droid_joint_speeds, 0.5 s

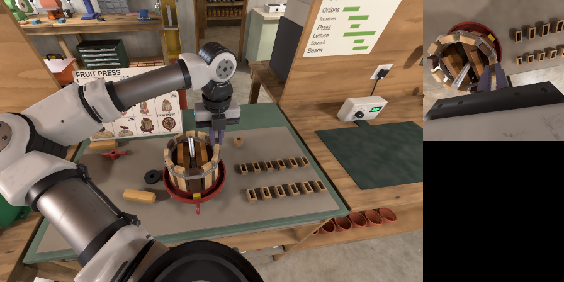R joints -54 105 71 122 66 96 -73, 608 -76 1097, -1 -2 -100, 0 -100 2, 11. Torso joints 676. Base. Camera 249 -11 1469, 69 -10 -72, -14 -99 0

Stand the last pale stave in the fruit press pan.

[0.00, -0.04, 0.09, 0.05, 0.08, -0.06, -0.01, 0.76, 0.000, 0.000, 0.000, 0.000]
